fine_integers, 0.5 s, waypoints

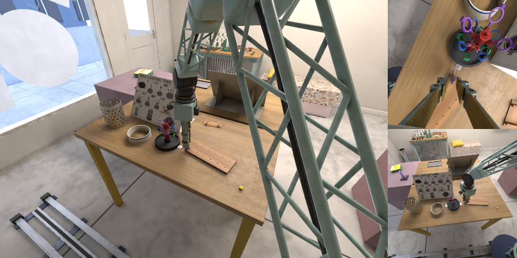R 750 261 70, 0 0 -100, 99 -14 0, 27. Base. Camera 67 212 651, 80 1 -59, 2 -100 0
75014,26126,6990,23741,20545,29,2708,0,0,0

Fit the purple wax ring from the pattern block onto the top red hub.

75085,26136,4035,23612,20842,20,2708,6,16,-2
